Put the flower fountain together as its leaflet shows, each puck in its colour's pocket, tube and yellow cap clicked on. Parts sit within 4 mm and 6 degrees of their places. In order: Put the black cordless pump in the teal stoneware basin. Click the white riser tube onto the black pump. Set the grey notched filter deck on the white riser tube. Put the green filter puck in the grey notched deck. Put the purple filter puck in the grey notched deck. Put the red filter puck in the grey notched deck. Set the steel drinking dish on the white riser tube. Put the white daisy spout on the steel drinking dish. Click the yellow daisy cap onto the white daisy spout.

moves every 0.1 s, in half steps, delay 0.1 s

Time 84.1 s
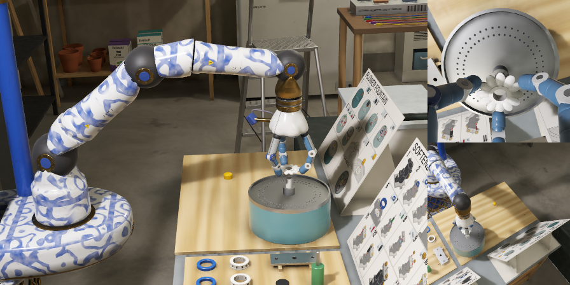C522 R536675643499600500576501565051t500468646i529517646m470517646e456609642

R499512501
R499508501
R500508500
R500514500
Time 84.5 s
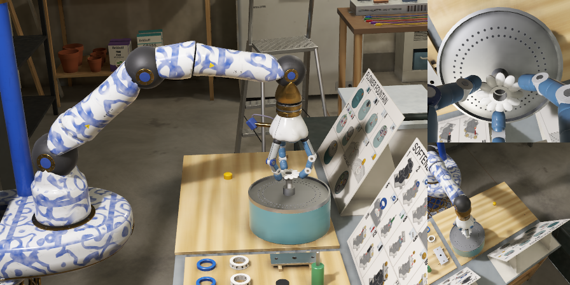C522 R536678643499600500576501565051t500468646i529517646m470517646e456609642

R500520500
R500520500
R500516500
R500512500
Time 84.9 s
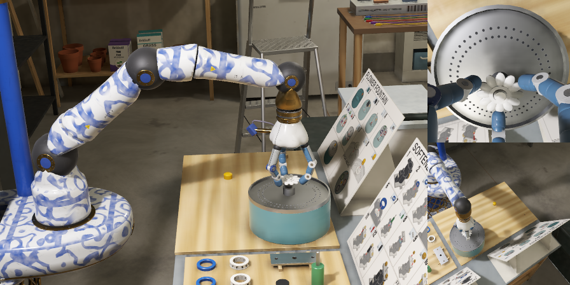C522 R536682643499600500576501565051t500468646i529517646m470517646e456610641

R500508500
hold
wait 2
Rt500504499i495497499m506497499
Rt500499500i500500501m501500500
